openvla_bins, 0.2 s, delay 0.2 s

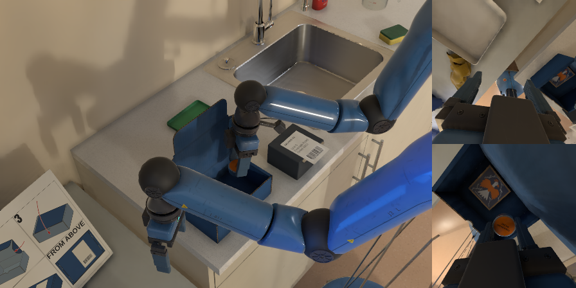R 58 53 1270, -10 73 68, -28 -68 68, 48. L -95 218 1035, 3 71 71, 25 -69 68, 94. Base. Camera 1049, -3 -71 -71

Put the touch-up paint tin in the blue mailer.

128 131 131 128 128 128 103 128 128 128 128 128 128 255 128 128 128
